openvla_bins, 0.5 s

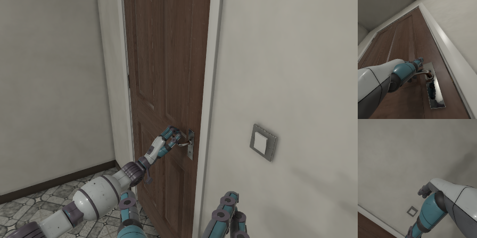R 0 117 366, 10 -39 91, 100 3 -9, 119, tips 21 -14 152, 30 130 154, 6 130 155. L 8 119 1222, 87 -3 50, -5 99 15, 0, tips 83 -118 99, 33 -100 130, 7 -105 138. Camera 1685, 3 -87 -49

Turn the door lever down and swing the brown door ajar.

128 128 128 128 128 128 255 128 128 128 128 128 128 128 128 128 134 151 125 76 143 101 0 128 128 128 128 128 127 128 128 128
